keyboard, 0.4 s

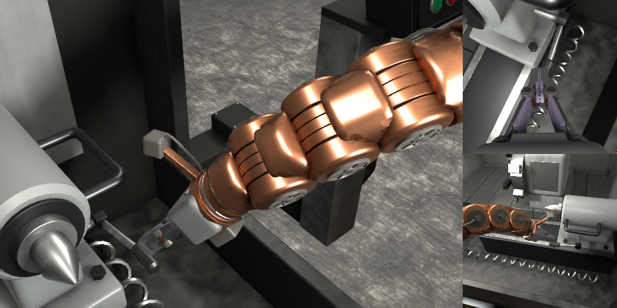R -105 529 464, -65 74 17, 37 11 92, 0. Camera 1520, -1 64 77, 100 1 0

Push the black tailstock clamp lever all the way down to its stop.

> d53 r46 s14 z40
